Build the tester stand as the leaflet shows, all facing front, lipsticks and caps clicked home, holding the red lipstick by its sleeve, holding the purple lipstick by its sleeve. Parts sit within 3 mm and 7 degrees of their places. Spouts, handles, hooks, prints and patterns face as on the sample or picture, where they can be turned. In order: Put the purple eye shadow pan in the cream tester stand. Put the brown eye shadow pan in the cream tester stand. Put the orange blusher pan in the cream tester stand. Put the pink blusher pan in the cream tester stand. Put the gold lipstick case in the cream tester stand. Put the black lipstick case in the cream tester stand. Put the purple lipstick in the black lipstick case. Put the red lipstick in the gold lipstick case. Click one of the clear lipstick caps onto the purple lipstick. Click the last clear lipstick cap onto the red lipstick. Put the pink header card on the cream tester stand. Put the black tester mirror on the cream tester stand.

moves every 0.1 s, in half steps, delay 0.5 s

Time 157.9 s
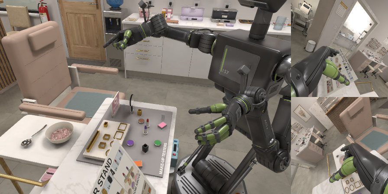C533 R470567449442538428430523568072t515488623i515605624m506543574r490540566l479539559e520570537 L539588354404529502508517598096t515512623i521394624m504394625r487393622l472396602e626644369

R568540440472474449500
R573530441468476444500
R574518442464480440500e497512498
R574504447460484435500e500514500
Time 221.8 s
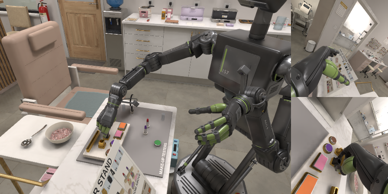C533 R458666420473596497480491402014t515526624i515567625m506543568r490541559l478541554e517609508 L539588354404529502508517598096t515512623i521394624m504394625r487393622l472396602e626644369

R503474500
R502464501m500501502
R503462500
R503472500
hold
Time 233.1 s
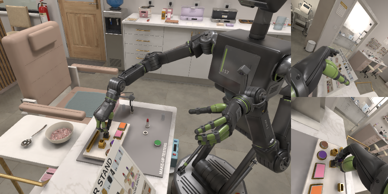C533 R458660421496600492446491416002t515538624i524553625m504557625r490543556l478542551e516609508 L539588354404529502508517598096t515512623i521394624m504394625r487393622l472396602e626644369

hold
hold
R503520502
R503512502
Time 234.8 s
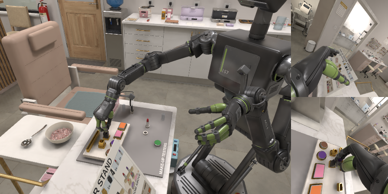C533 R458658421496600492446491416002t516539624i524553625m505558626r490543556l478542551e516608508 L539588354404529502508517598096t515512623i521394624m504394625r487393622l472396602e626644369

R503510500
R504508498t500511496i498494498m500491496
R504504498t500504499i499498500m500497499
Rt500499500i500501500m500501500
Rt500497500i500503500m500503500
Rt500495500i500505500m500505500
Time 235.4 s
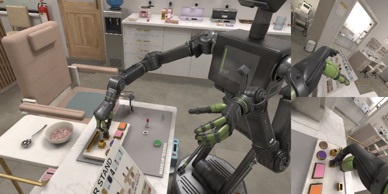C533 R458659421496600492446491416002t517539624i525553625m506558626r490543556l478542551e516608508 L539588354404529502508517598096t515512623i521394624m504394625r487393622l472396602e626644369

R502500501t499489500i501514500m500508499r500500503l500498504
Ri499512499r500499504l500499503
Rt499495500i499507500m500502500r500498507l501498506
Rt499499500i499501500l501500503
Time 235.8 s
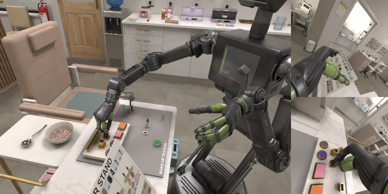C533 R458660421496600492446491416003t517538624i525554626m506559626r490543556l478542551e516609508 L539588354404529502508517598096t515512623i521394624m504394625r487393622l472396602e626644369

Rr500500503l500500503
Rr500500502l500500502
Rr500500502
hold
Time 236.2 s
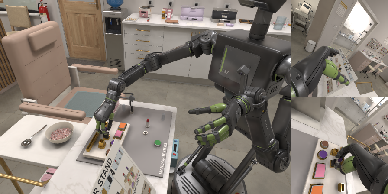C533 R458660421496600492446491416023t516529624i525565625m506567625r490542558l478541553e517609508 L539588354404530502508517598096t515512623i521394624m504394625r487393622l472396602e626644369

Rr500500501l501500501
Rr500499501
R503494500
R503484500l500499501
R502472501
R502454501
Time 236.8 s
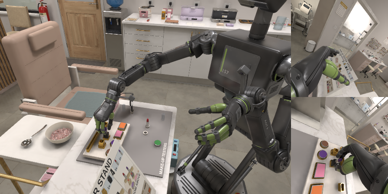C533 R458660421496600492446491416024t515528624i524566625m506566626r490541565l479540559e517609508 L539588354404529502508517598096t515512623i521394624m504394625r487393622l472396602e626644369

R508442503t500499500i500501500m500501499
R532448513500504500500
R557466527500510500500
R576488538501514498500e515492566
R587506543501516498500
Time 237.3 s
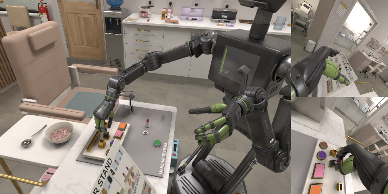C533 R458657421496600492446491416024t515528624i524566625m506566626r490540566l479539560e516608508 L539588354404529502508517598096t515512623i521394624m504394625r487393622l472396602e626644369

R591516544501516498500
R591514544501518498500
R591514544502518497500
R590514543504516498500
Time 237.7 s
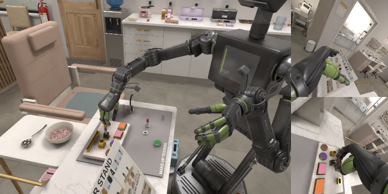C533 R466648425496600492442491419026t515527624i524567625m506567625r490540566l479539560e516605515 L539588354404529502508517598096t515512623i521394624m504394625r487393622l472396602e626644369

R590516543503516500500
R588516542501516498500
R579514538501514498500
R566514531501512498500
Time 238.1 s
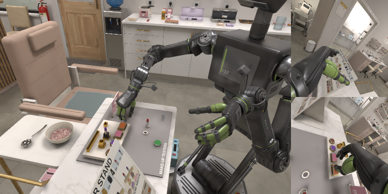C533 R485651435495600493432492427026t515527624i524567625m506567625r490540566l479539560e522605530 L539588354404529502508517598096t515512623i521394624m504394625r487393622l472396602e626644369

R541522519
R517526507501502498500
R504516501
hold
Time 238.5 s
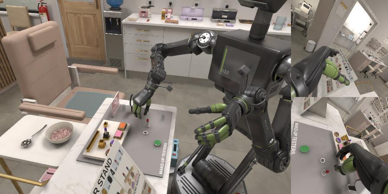C533 R503654444495600495424493436026t515527624i524567625m506567625r490540566l479539560e528605539 L539588354404529502508517598096t515512623i521394624m504394625r487393622l472396602e626644369

hold
hold
R498508499502500501500
R496520499
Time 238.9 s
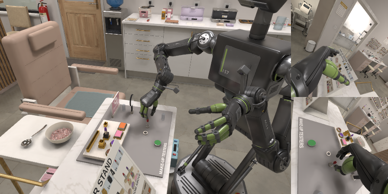C533 R510659448496600496421494439026t515527624i524567625m506567625r490540566l479539560e531606543 L539588354404529502508517598096t515512623i521394624m504394625r487393622l472396602e626644369

R497530500
R502532501
R503528500e502506497
R503518500
R503508500
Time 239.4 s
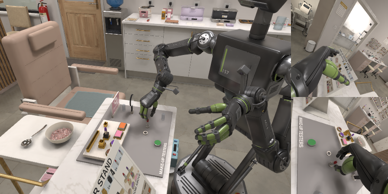C533 R510661448496600496421494439026t515527624i524567625m506567625r490540566l479539560e531607542 L539588354404529502508517598096t515512623i521394624m504394625r487393622l472396602e626644369

hold
hold
Rt500505500i500495500m500496500
hold
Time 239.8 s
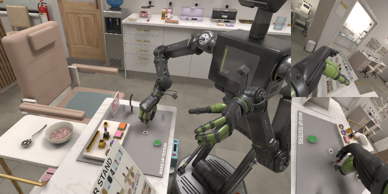C533 R509668448496600497421495439026t515527624i524567625m506567625r490540566l479539560e532609542 L539588354404529502508517598096t515512623i521394624m504394625r487393622l472396602e626644369

Rt500505500i500495500m500496500
Rt500504500i500495500m500496500
Rt500504500i500495500m500496500
Rt500504500i500495500m500496500
Rt500504500i499494500m500496500
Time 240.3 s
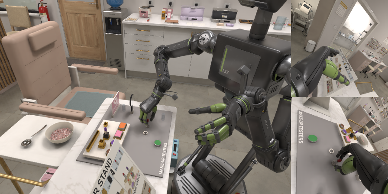C533 R509668448496600497421495439024t515527624i524566625m506567625r490540566l479539560e533609542 L539588354404529502508517598096t515512623i521394624m504394625r487393622l472396602e626644369

Rt500504500i499494500m500496500
Rt500501500i500498500m501500500
R502498501t501510496i499496498m500497498r500500499l500500499
Rt502519492i498492496m500493496r500500497l501500497
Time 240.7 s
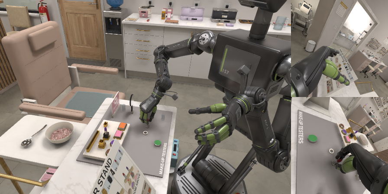C533 R509668448496600497421495439012t515533624i524559626m506561625r490540566l479539560e533609542 L539588354404529502508517598096t515512623i521394624m504394625r487393622l472396602e626644369

Rt503525490i497489495m499489495
Rt502522491r500500497l501501497
Rr500500497l501501497
Ri498489495m500488494
